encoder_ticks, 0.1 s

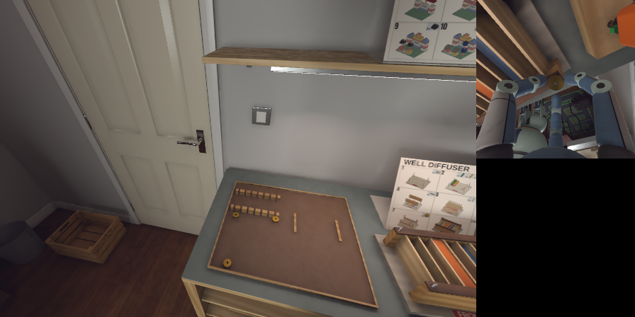R joints 52 52 55 4 71 95, 400 -518 998, -1 1 -100, -85 -52 0, 36, tips 0 -26 146, 23 11 146, -22 14 146. Torso joints 307. Base. Camera 55 229 1574, 78 18 -60, 22 -98 0
2641,2644,2669,2099,2854,3129,36,0,-26,146,23,11,146,-22,14,146,307,0,0,2048

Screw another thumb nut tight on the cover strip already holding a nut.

2642,2637,2660,2098,2870,3129,37,0,-26,146,24,13,147,-23,13,146,307,0,0,2048
